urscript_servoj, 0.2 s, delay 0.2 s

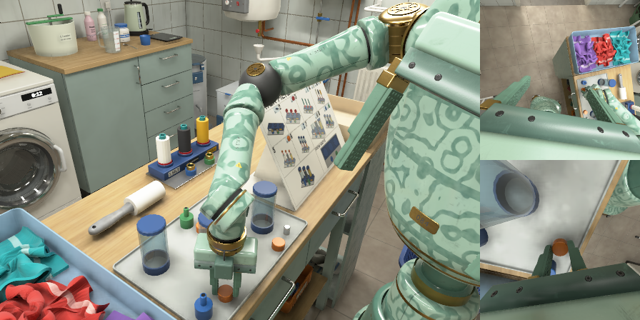R joints 74 21 -102 75 -127 80 -25, 487 -120 26, 0 -1 -100, -87 49 0, 30. L joints 123 46 -93 113 127 -103 109, 466 177 443, 41 -7 -91, 13 -98 13, 110. Torso joints 419. Base. Camera 670 315 598, -37 -78 -51, -91 41 3
servoj([1.2951, 0.3672, -1.7841, 1.3075, -2.2161, 1.4022, -0.4364]) # right
rq_move(186) # right
servoj([2.1538, 0.7985, -1.6251, 1.9682, 2.2224, -1.7995, 1.8988]) # left
rq_move(0) # left
set_torso([0.419])
set_base([0.000, 0.000, 0.0000])

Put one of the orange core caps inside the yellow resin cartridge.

servoj([1.3303, 0.3876, -1.7829, 1.3554, -2.2096, 1.4329, -0.4313]) # right
rq_move(200) # right
servoj([2.1545, 0.7985, -1.6251, 1.9691, 2.2227, -1.7995, 1.8997]) # left
set_base([0.000, 0.000, 0.0001])
